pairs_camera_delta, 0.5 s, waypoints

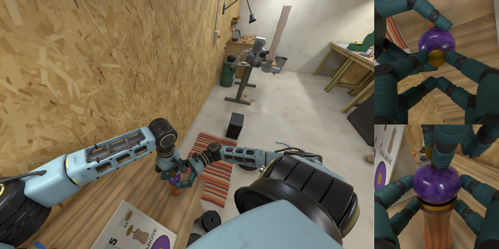R -50 233 534, -84 46 -29, -53 -58 62, 49, tips 19 -32 131, 19 33 131, -19 30 131, -19 -30 131. L -69 185 503, 0 73 69, -68 50 -53, 15, tips 19 16 130, 19 -15 130, -19 -6 127, -19 6 127. Base. Camera 664, 0 -73 -68

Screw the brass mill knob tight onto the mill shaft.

R: position x=+0 y=+0 z=+0 rotation rx=+0.1 ry=+0.4 rz=-0.3 grip=-15 thumb thumb_x=+0 thumb_y=+7 thumb_z=-1 index index_x=+0 index_y=-12 index_z=-2 middle middle_x=+0 middle_y=-7 middle_z=-1 ring ring_x=+0 ring_y=+9 ring_z=-2 | L: position x=+22 y=-3 z=+2 rotation rx=+0.2 ry=+55.2 rz=+51.8 grip=-14 thumb thumb_x=-1 thumb_y=-10 thumb_z=-4 index index_x=+0 index_y=+18 index_z=-8 middle middle_x=+0 middle_y=+6 middle_z=-3 ring ring_x=+0 ring_y=-6 ring_z=-3 | base forward=+0 left=+0 turn_left=+0.0
